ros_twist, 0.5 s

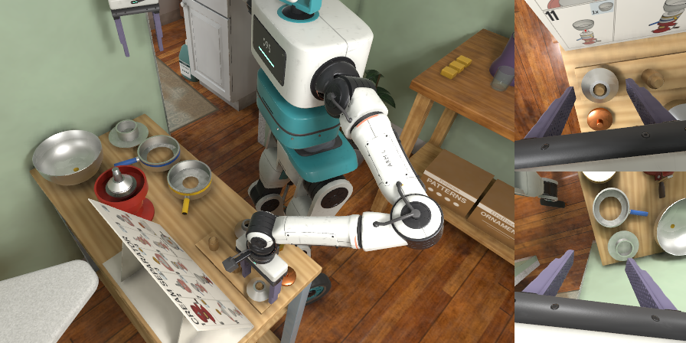R 420 -300 370, 0 0 -100, 100 -2 0, 90. L 314 394 57, 0 0 -100, 37 -93 0, 88. Base. Camera 512 805 1001, -27 -61 -74, -93 37 3

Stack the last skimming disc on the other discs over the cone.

right_twist: {linear: {x: 0.000, y: 0.000, z: 0.000}, angular: {x: 0.00, y: 0.00, z: 0.00}}
right_gripper: {position: 0.090}
left_twist: {linear: {x: 0.000, y: 0.000, z: -0.026}, angular: {x: 0.00, y: 0.00, z: 0.00}}
left_gripper: {position: 0.088}
cmd_vel: {linear: {x: 0.000, y: 0.000}, angular: {z: 0.000}}
